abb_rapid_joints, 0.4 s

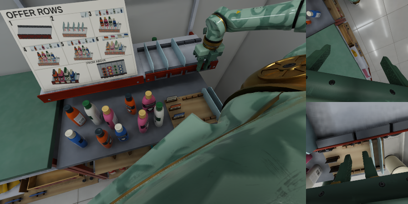R joints 48 97 -67 104 -115 79 13, 310 -546 1005, 0 -2 -100, -43 -90 2, 24. L joints 168 67 -131 108 -113 142 -173, 324 379 1350, 1 0 -100, -43 90 0, 110. Torso joints 431. Base. Head -41 56. Camera 91 -46 1455, 42 -36 -83, -66 -75 0
T_ROB_R: MoveAbsJ [48.1,96.6,-67.5,104.4,-114.8,79.2,12.6], vmax, fine, tool0;
T_ROB_R: g_MoveTo 24.3;
T_ROB_L: MoveAbsJ [167.9,66.8,-131.4,108.5,-112.8,142.1,-172.7], vmax, fine, tool0;
T_ROB_L: g_MoveTo 110.0;
Set_torso [430.8];
Set_base [0.0,0.0,0.0];
Set_head [-41.1,56.5];

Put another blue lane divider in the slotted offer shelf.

T_ROB_R: MoveAbsJ [40.8,102.7,-83.1,109.9,-110.7,51.9,23.2], vmax, fine, tool0;
Set_base [0.0,-0.2,0.0];
